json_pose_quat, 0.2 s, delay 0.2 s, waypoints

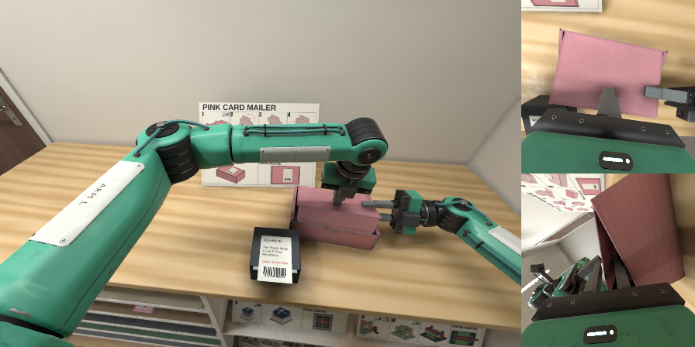R 541 -258 102, 10 99 -11, -33 -7 -94, 24. L 544 -175 131, 17 -2 -99, -14 -99 0, 0. Base. Camera 140 3 554, 76 5 -64, 7 -100 0
{"right": {"position": [0.541, -0.258, 0.102], "rotation": [0.664, -0.726, 0.160, 0.075], "gripper": 0.024}, "left": {"position": [0.544, -0.175, 0.131], "rotation": [0.006, 0.994, -0.069, 0.086], "gripper": 0.000}, "base": [0.000, 0.000, 0.000]}

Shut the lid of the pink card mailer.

{"right": {"position": [0.539, -0.280, 0.106], "rotation": [0.599, -0.782, 0.148, 0.089]}, "left": {"position": [0.542, -0.176, 0.130], "rotation": [0.010, 0.994, -0.068, 0.089]}}
